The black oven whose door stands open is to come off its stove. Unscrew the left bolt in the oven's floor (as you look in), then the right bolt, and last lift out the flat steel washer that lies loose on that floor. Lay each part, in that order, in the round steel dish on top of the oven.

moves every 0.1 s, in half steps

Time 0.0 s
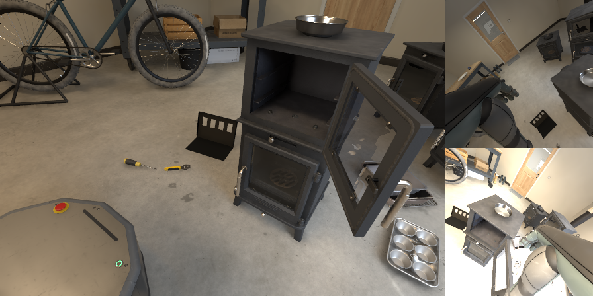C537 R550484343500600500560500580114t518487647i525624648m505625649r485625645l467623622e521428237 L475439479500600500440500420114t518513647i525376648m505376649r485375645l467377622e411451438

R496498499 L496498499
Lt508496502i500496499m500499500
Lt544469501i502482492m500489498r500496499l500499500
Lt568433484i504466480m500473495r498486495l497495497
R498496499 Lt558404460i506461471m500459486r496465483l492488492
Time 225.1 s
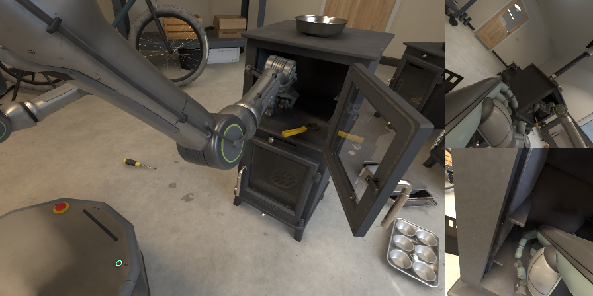C537 R548603448489597519561491579006t515538628i528571630m508553583r488550573l474548567e496564344 L446579452580500440440499420019t520470628i520418630m507449588r488452578l474453571e335590397

Rt507500499i493500499
Rt503505498i498494498
Rt501510497i501490497
Rt501511497i502489497
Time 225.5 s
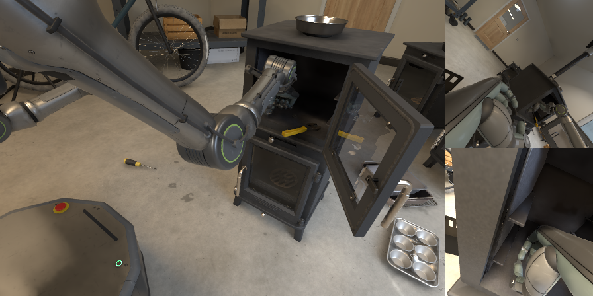C537 R548603448489597519561491579003t522540627i522568629m508553583r488550573l474548567e496564344 L446579452580500440440499420019t520470628i520418630m507449588r488452578l474453571e335590397

Rt499508498
Rt498509497
Rt497509497i502491496
Rt497509496i503491495
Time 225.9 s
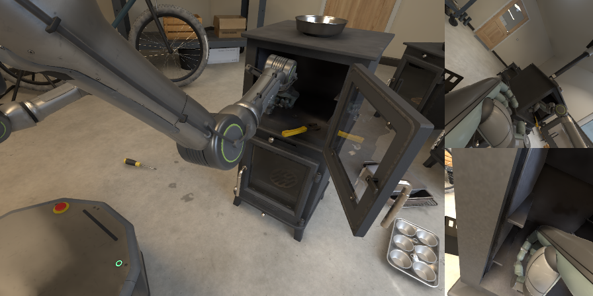C537 R548603448489597519561491579001t520541628i523568631m508553583r488550573l474548567e496564344 L446579452580500440440499420019t520470628i520418630m507449588r488452578l474453571e335590397

Rt497510496
Rt497510496i502490495
Rt498511497i502490496
hold
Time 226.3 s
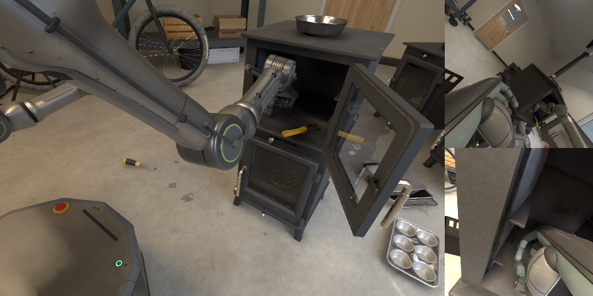C537 R548603448489597519561491579000t516542628i529564630m508553583r488550573l474548567e496564344 L446579452580500440440499420019t520470628i520418630m507449588r488452578l474453571e335590397

Rt499511497
Rt494500500i502502500
Rt494497500i505506501
Ri504507501
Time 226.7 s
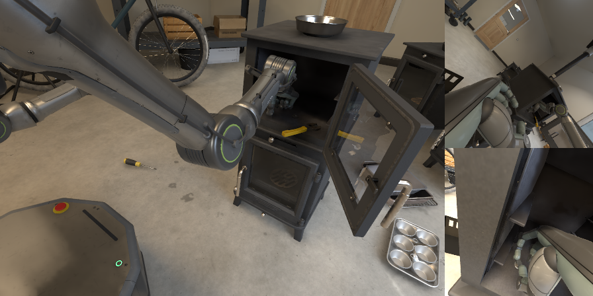C537 R548603448489597519561491579000t510543628i533566630m508553583r488550573l474548567e496564344 L446579452580500440440499420019t520470628i520418630m507449588r488452578l474453571e335590397

Rt502495500i498506500
Rt508495500i492506500
Rt511496500i489504500
Rt509498500
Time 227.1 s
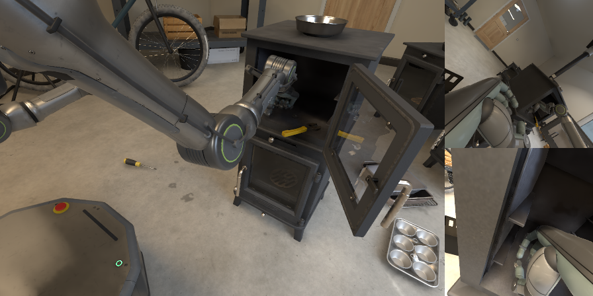C537 R548603448489597519561491579008t519537628i523572630m508553583r488550573l474548567e496564344 L446579452580500440440499420019t520470628i520418630m507449588r488452578l474453571e335590397

Rt505503499i497496499
Rt502508498i500491498
Rt501511497i501489497
Rt498509498i501491497
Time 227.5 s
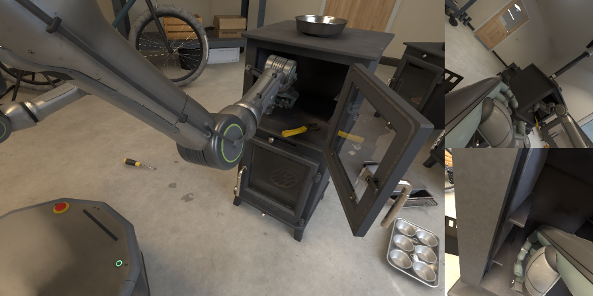C537 R548603448489597519561491579002t522540628i522568630m508553583r488550573l474548567e496564344 L446579452580500440440499420019t520470628i520418630m507449588r488452578l474453571e335590397

hold
Rt498509496i502491495
Rt498509496i503491495
Rt497510496i504491495
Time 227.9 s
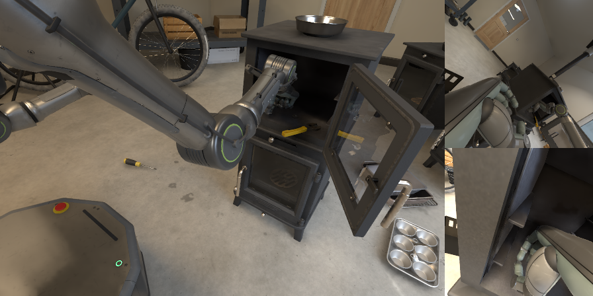C537 R548603448489597519561491579002t520541628i523568631m508553583r488550573l474548567e496564344 L446579452580500440440499420019t520470628i520418630m507449588r488452578l474453571e335590397

Rt496510496i503490495
Rt497511496i502490495
hold
Rt500510497i499491496
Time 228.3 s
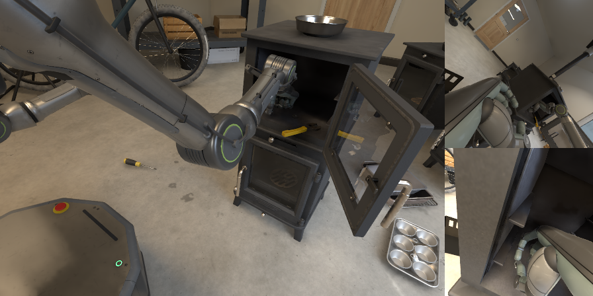C537 R548603448489597519561491579000t515543628i529565630m508553583r488550573l474548567e496564344 L446579452580500440440499420019t520470628i520418630m507449588r488452578l474453571e335590397

Rt496501500i502500500
Rt494499500i504502500
Rt494498500i504503500
Rt499496500i500505500
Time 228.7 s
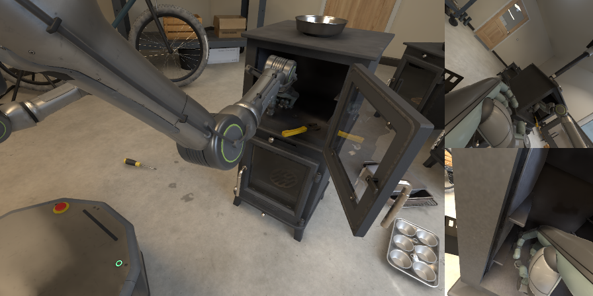C537 R548603448489597519561491579000t509542628i533567631m508553583r488550573l474548567e496564344 L446579452580500440440499420019t520470628i520418630m507449588r488452578l474453571e335590397

Rt506495500i495505500
Rt511495500i490505500
Rt511497500i491503500
Rt506500500i494499499
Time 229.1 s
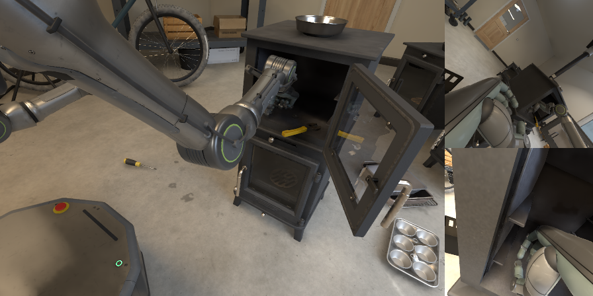C537 R548603448489597519561491579008t521537628i522572630m508553583r488550573l474548567e496564344 L446579452580500440440499420019t520470628i520418630m507449588r488452578l474453571e335590397

Rt503506499i499493498
Rt501511497i501489497
Rt499510497i502490497
hold
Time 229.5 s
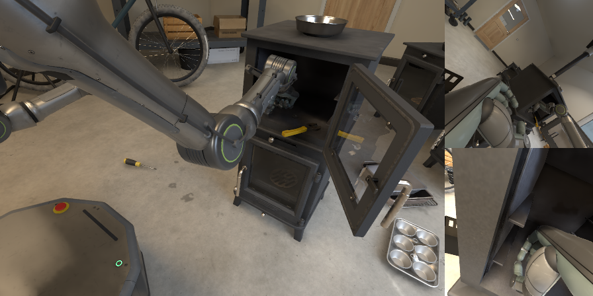C537 R548603448489597519561491579002t521541628i522568630m508553583r488550573l474548567e496564344 L446579452580500440440499420019t520470628i520418630m507449588r488452578l474453571e335590397

Rt498508497i502491496
Rt497509497
Ri503491495
Rt497510496
Rt498510496i503490495
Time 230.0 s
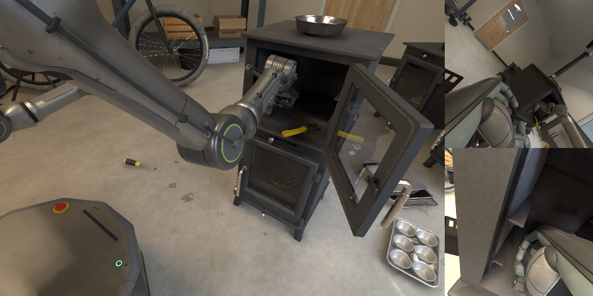C537 R548603448489597519561491579000t518542628i526566630m508553583r488550573l474548567e496564344 L446579452580500440440499420019t520470628i520418630m507449588r488452578l474453571e335590397

Rt498511497
hold
Rt495502500i502500500
Rt494500499i503502500
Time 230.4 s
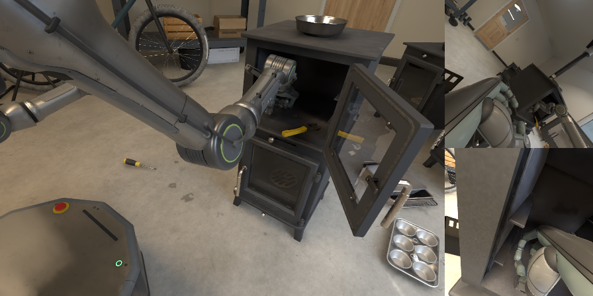C537 R548603448489597519561491579000t514543629i530564630m508553583r488550573l474548567e496564344 L446579452580500440440499420019t520470628i520418630m507449588r488452578l474453571e335590397

Rt494498499i504504500
Rt498496499i502504500
Rt504495500i497505500
Rt509496500i492505500
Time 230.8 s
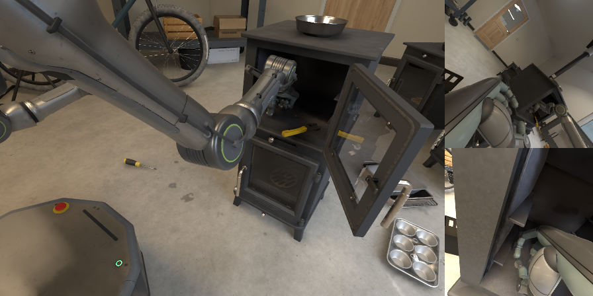C537 R548603448489597519561491579003t511540627i532569630m508553583r488550573l474548567e496564344 L446579452580500440440499420019t520470628i520418630m507449588r488452578l474453571e335590397

Rt511497500i489504500
Rt508499500i493500500
Rt504503499i497495499
Rt501509498i500490498
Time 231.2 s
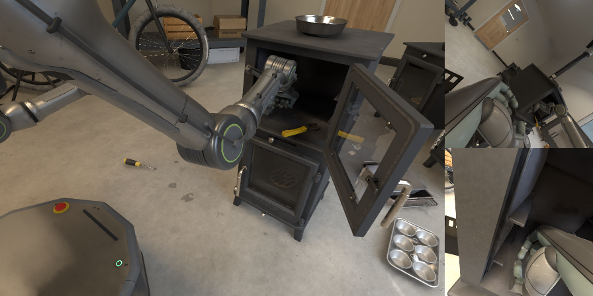C537 R548603448489597519561491579006t522538627i522571630m508553583r488550573l474548567e496564344 L446579452580500440440499420019t520470628i520418630m507449588r488452578l474453571e335590397

Rt500511497i501489497
Rt499508498
Rt498509497i502491496
hold
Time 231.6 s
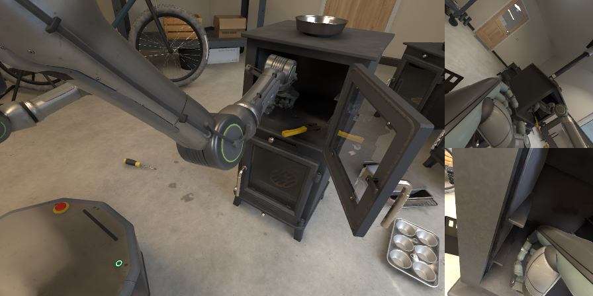C537 R548603448489597519561491579002t521541628i522568631m508553583r488550573l474548567e496564344 L446579452580500440440499420019t520470628i520418630m507449588r488452578l474453571e335590397

Rt497509496i503491495
Rt496510496i503491495
Ri503490495
Rt498511496i502490495
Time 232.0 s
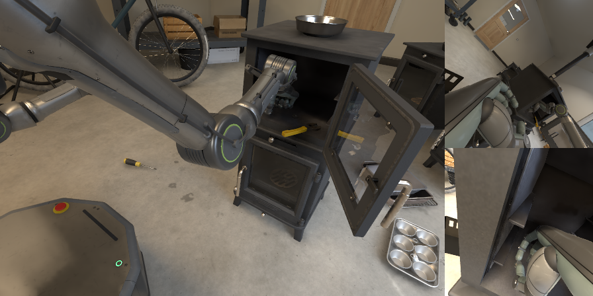C537 R548603448489597519561491579000t517542628i527566630m508553583r488550573l474548567e496564344 L446579452580500440440499420019t520470628i520418630m507449588r488452578l474453571e335590397

Rt499511497
Rt499511497i499491496
Rt495501500i503501500
Rt493499500i504503500
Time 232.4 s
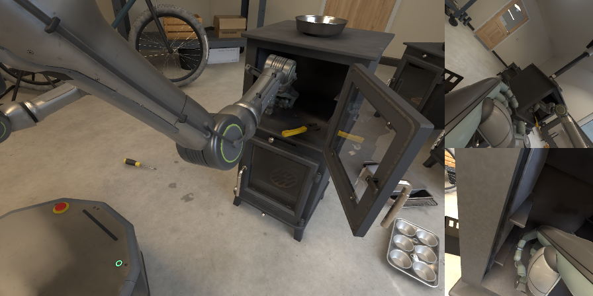C537 R548603448489597519561491579000t513543628i530564630m508553583r488550573l474548567e496564344 L446579452580500440440499420019t520470628i520418630m507449588r488452578l474453571e335590397

Rt495498499i504505500
Rt500495500i499505500
Rt507495500i494505500
Rt511496500i490504500
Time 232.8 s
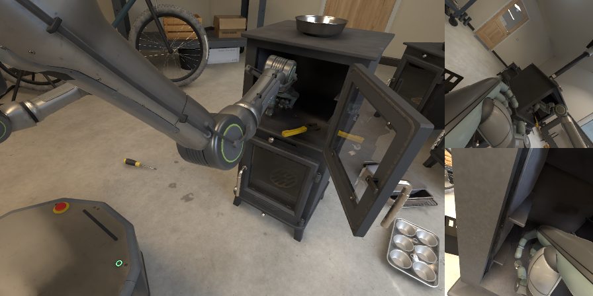C537 R548603448489597519561492579006t514538628i528571630m508553583r488550573l474548567e496564344 L446579452580500440440499420019t520470628i520418630m507449588r488452578l474453571e335590397

Rt510498500i491502500
Rt505501499i495498499
Rt502507498i499492498
Rt501511497i502489497
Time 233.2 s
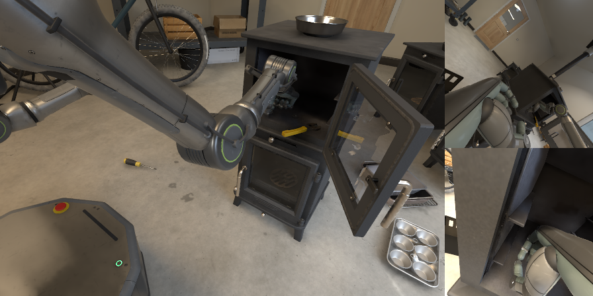C537 R548603448489597519561491579003t522540627i522568629m508553583r488550573l474548567e496564344 L446579452580500440440499420019t520470628i520418630m507449588r488452578l474453571e335590397

Rt499509498i502490497
hold
Rt498509497
Rt497509496i502491495
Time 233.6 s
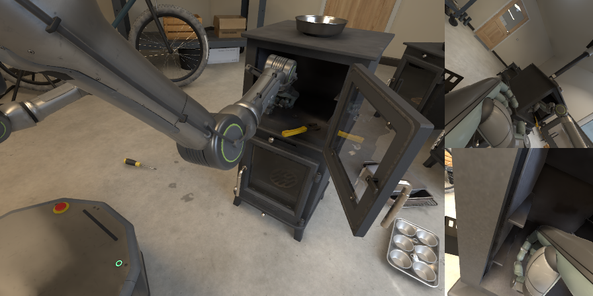C537 R548603448489597519561491579002t521541628i522568631m508553583r488550573l474548567e496564344 L446579452580500440440499420019t520470628i520418630m507449588r488452578l474453571e335590397

Rt497510496i503491495
Rt497510496
Rt498511496i502490495
Rt499511497
